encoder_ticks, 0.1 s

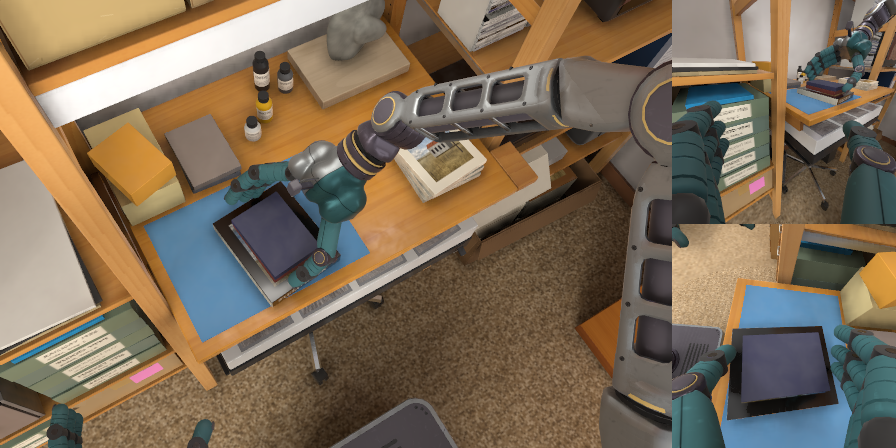R joints 17 40 15 106 23 35 -30, 684 -22 82, 8 67 -74, 99 3 14, 168, tips 0 -100 232, 37 96 235, 0 96 235, -37 102 235. L joints 75 46 7 129 76 71 -99, 487 354 54, 82 -57 -7, -57 -82 3, 202, tips 0 120 232, 37 -117 234, 0 -117 234, -37 -117 234. Torso joints 21. Camera 243 171 1173, 33 -26 -91, -51 -86 6
2238,2503,2218,3249,2305,2443,1708,168,0,-100,232,37,96,235,0,96,235,-37,102,235,2898,2575,2128,3512,2914,2857,926,202,0,120,232,37,-117,234,0,-117,234,-37,-117,234,21

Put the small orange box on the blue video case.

2238,2503,2218,3249,2305,2443,1708,168,0,-100,232,37,96,234,0,97,235,-37,97,235,2897,2575,2128,3512,2914,2857,926,202,0,120,232,37,-117,234,0,-117,234,-37,-117,234,21
